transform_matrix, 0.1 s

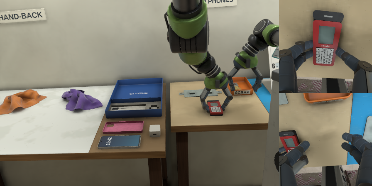R 431 -292 75, 1 0 -100, -51 -86 0, 70, tips 0 -44 144, 12 43 145, -12 43 145. L 444 -162 17, 1 -1 -100, -51 -86 0, 43, tips 0 29 144, 12 -31 146, -12 -31 146. Base. Camera -411 524 573, 84 -35 -40, -42 -90 -9
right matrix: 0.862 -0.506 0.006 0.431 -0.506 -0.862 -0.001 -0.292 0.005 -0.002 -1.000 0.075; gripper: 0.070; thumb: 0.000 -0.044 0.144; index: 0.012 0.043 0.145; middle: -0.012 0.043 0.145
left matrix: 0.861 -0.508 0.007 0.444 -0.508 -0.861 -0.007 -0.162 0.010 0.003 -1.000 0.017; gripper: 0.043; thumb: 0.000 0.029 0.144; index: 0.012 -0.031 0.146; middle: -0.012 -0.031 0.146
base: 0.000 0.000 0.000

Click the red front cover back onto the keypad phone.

right matrix: 0.862 -0.506 0.004 0.431 -0.506 -0.862 0.000 -0.293 0.004 -0.002 -1.000 0.075; thumb: 0.000 -0.045 0.145; middle: -0.012 0.042 0.145
left matrix: 0.861 -0.508 0.005 0.443 -0.508 -0.861 -0.004 -0.160 0.006 0.001 -1.000 0.008; gripper: 0.028; thumb: 0.000 -0.008 0.127; index: 0.012 -0.001 0.136; middle: -0.012 -0.001 0.136
